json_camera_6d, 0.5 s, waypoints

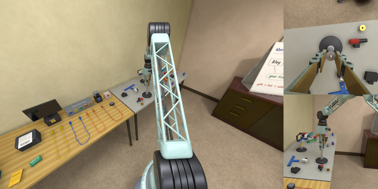R 73 -121 1220, 0 79 61, -87 30 -39, 32. Camera 812, 0 -79 -61
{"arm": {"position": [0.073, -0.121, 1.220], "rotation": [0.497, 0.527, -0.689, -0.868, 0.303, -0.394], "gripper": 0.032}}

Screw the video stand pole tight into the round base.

{"arm": {"position": [0.073, -0.121, 1.219], "rotation": [-0.301, 0.580, -0.757, -0.954, -0.183, 0.239], "gripper": 0.000}}
